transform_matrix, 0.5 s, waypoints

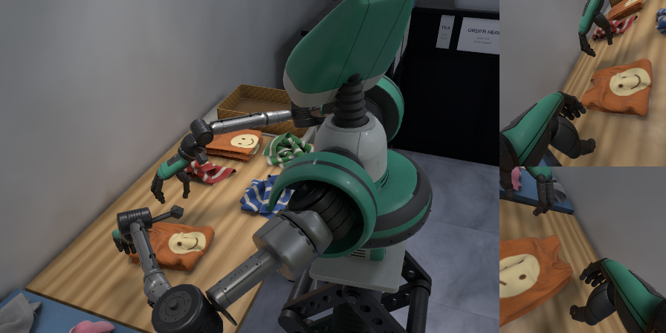R 548 -117 96, -1 -1 -100, 82 57 -1, 52, tips 15 14 124, 21 80 125, 4 80 126, -13 81 122, -27 82 109. L 506 137 97, -1 0 -100, -73 68 0, 51, tips 15 -14 125, 21 -80 125, 4 -80 126, -12 -81 122, -27 -83 109. Base. Camera -108 918 978, 31 -78 -55, -94 -35 -3
right matrix: -0.571 0.821 -0.007 0.548 0.821 0.571 -0.005 -0.117 0.000 -0.009 -1.000 0.096; gripper: 0.052; thumb: 0.015 0.014 0.124; index: 0.021 0.080 0.125; middle: 0.004 0.080 0.126; ring: -0.013 0.081 0.122; little: -0.027 0.082 0.109
left matrix: -0.683 -0.731 -0.006 0.506 -0.731 0.683 -0.002 0.137 0.005 0.003 -1.000 0.097; gripper: 0.051; thumb: 0.015 -0.014 0.125; index: 0.021 -0.080 0.125; middle: 0.004 -0.080 0.126; ring: -0.012 -0.081 0.122; little: -0.027 -0.083 0.109
base: 0.000 0.000 0.000

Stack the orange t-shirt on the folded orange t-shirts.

right matrix: -0.632 0.775 -0.002 0.562 0.775 0.632 -0.005 -0.059 -0.003 -0.005 -1.000 0.061; index: 0.021 0.080 0.126; middle: 0.004 0.080 0.125; ring: -0.012 0.081 0.122
left matrix: -0.628 -0.778 -0.001 0.548 -0.778 0.628 -0.008 0.057 0.007 -0.005 -1.000 0.063; thumb: 0.015 -0.013 0.124; little: -0.027 -0.082 0.109
